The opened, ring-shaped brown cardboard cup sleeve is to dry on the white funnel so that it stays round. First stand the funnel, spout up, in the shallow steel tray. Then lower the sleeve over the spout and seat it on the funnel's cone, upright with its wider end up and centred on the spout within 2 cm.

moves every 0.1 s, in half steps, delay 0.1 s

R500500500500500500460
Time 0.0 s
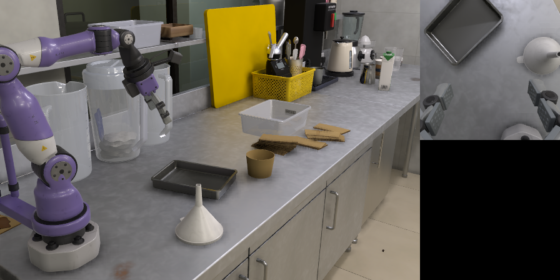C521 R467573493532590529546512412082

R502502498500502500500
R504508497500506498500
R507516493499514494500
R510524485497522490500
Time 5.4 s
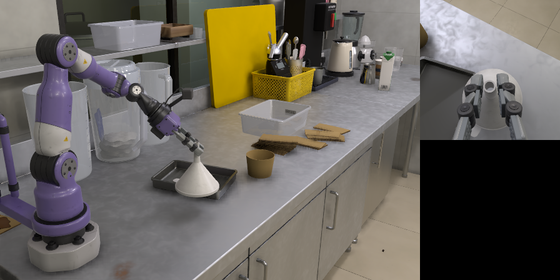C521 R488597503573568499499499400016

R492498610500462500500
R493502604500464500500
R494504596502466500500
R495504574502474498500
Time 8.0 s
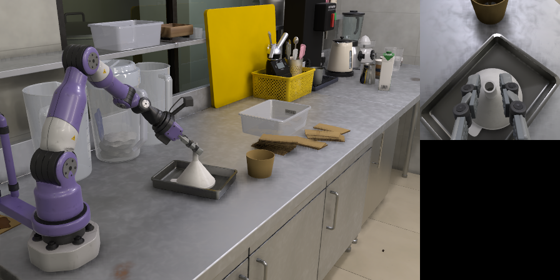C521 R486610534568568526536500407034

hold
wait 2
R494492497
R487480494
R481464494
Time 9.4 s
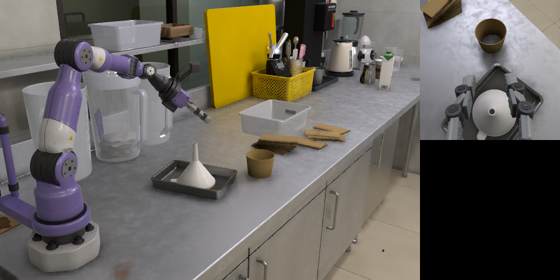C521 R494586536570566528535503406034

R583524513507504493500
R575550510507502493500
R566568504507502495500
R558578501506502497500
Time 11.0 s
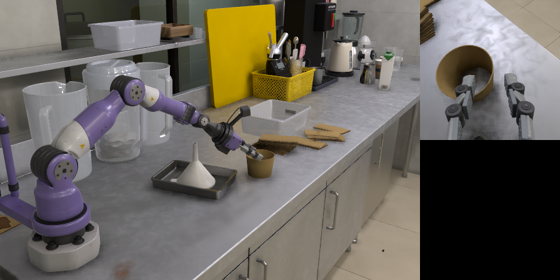C521 R530616539576557531531510406034

R531526512
R535528512
R535526512
R525520511
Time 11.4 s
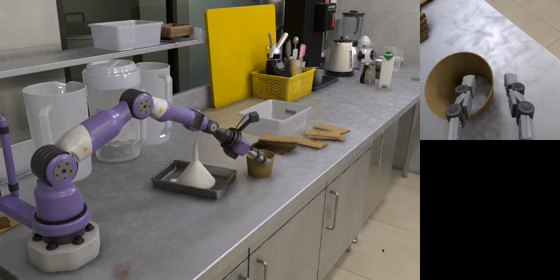C521 R538622542576557531531510406034

R515514506
hold
R502502500
hold
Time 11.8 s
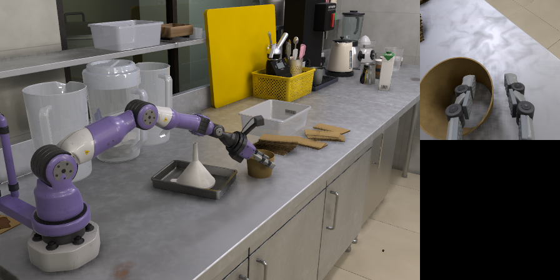C521 R540624543576557531531510406034

hold
R500500500500500500474
hold
hold
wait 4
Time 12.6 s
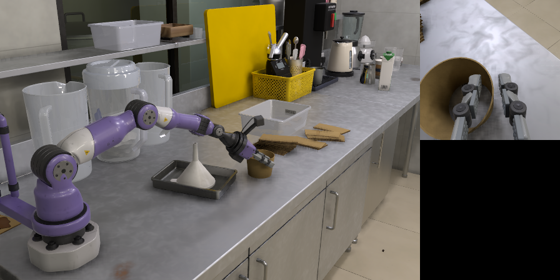C521 R540624543576557531531510406011

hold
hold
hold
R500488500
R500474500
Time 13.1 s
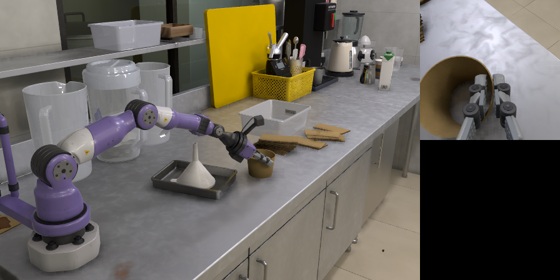C521 R540623543576557531531510406007

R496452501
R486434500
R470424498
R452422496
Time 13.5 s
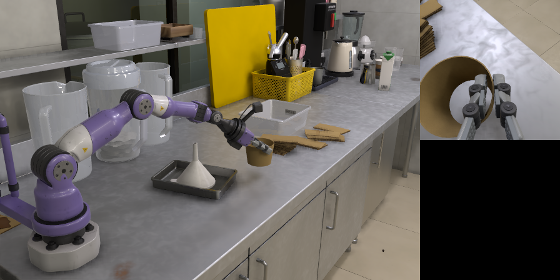C521 R537612543576557531531510406007

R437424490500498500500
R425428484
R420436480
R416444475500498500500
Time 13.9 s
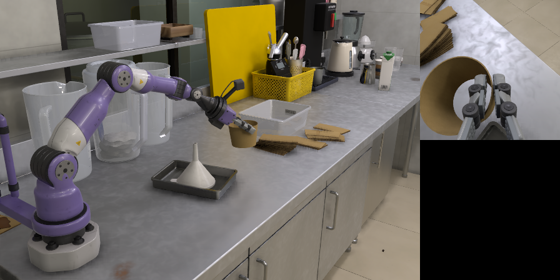C521 R523596540576557532533510406008

R411456469
R408470464498498502500
R411486458498498502500
R419496457
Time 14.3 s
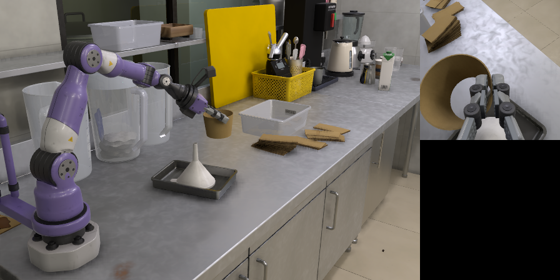C521 R503587533575557534534510407005

R440502466
R472504484
hold
R500502500
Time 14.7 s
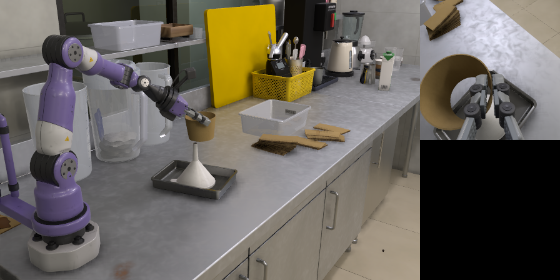C521 R493587527575557534535510407005

hold
R500500500500500500497
hold
hold
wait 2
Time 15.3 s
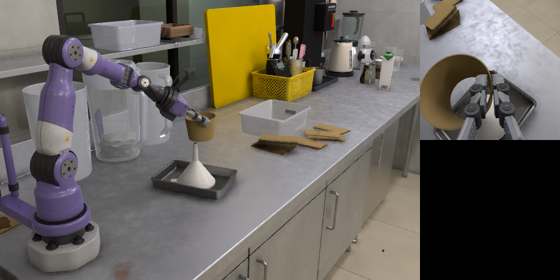C521 R493587527575557534534510407005

hold
R493500495500500502500
R487504490498500504500
R485520488498500504500
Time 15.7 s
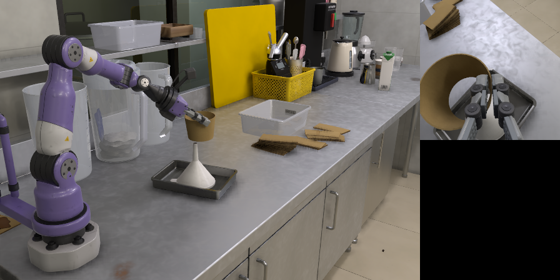C521 R492587527575557534534510407004

R485538488498500504500
R491556493
R496568498
R500566500
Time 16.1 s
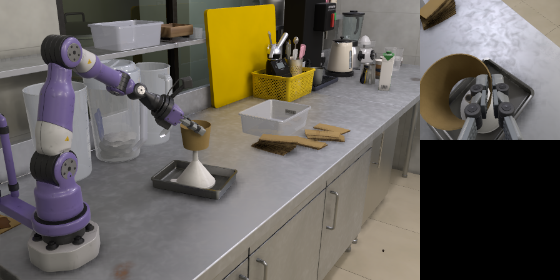C521 R489595525573560533534509406004

R500558500
R498548498
R498536500
R498524500
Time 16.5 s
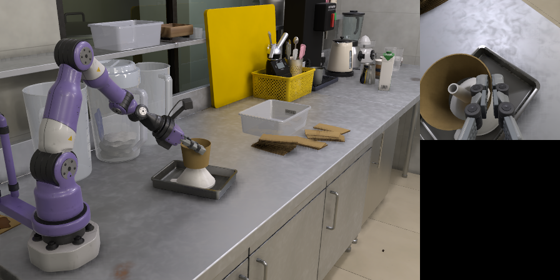C521 R489608524573560533534509406004

R500514500
hold
hold
hold
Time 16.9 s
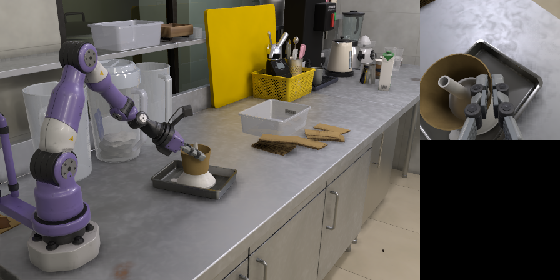C521 R489612525573560533534509406004

R500500500500500500514
hold
hold
hold
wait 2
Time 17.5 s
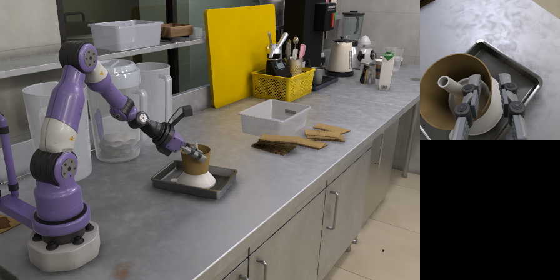C521 R489612525573560533534509406020

R500496500
R500488500
R496472499
R492456497
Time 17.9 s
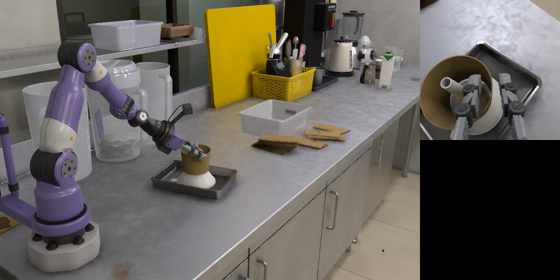C521 R489610524573560533534509406020

R479446491
R462440483
R450436478
R445438475
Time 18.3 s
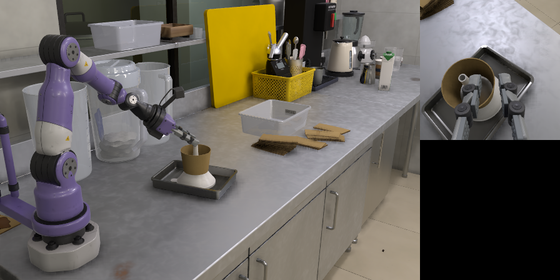C521 R483597522573560533534509407020

R450450478
R464466483
R479482491
R492492497
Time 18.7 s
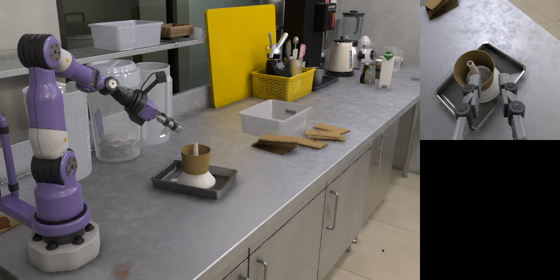C521 R473587517573560533534510407020

hold
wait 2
R500500500500500500540
R500500500500500500540
R500500500500500500540
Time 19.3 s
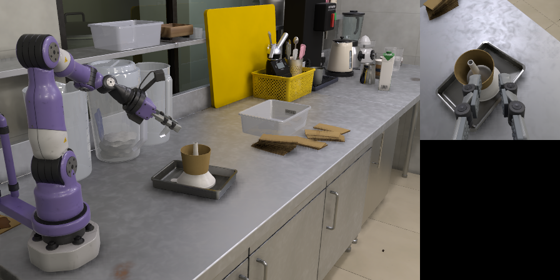C521 R473587517573560533534509406020

R500500500500500500540
R500500500500500500540
R500500500500500500537
hold
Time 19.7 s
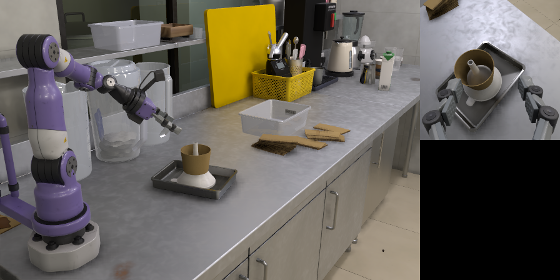C521 R473587517573560533534509406070

hold
hold
hold
hold
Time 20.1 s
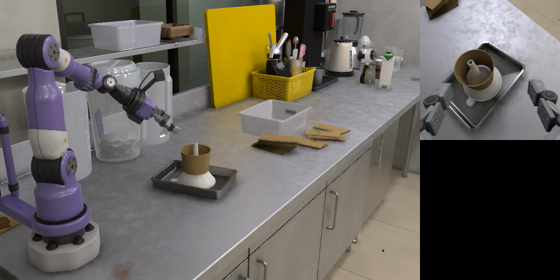C521 R473587517573560533534509406082

hold
hold
hold
hold
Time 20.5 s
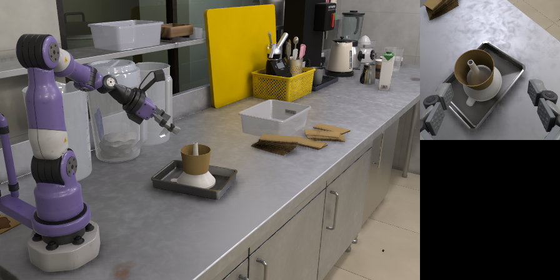C521 R473587517573560533534509406082

hold
hold
hold
hold
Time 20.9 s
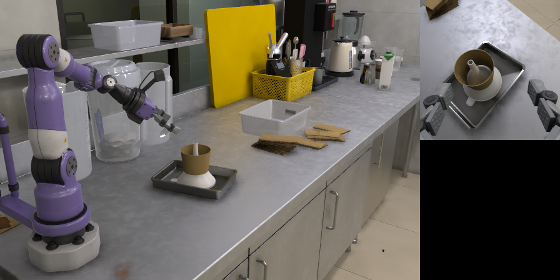C521 R473587517573560533534509406082

done
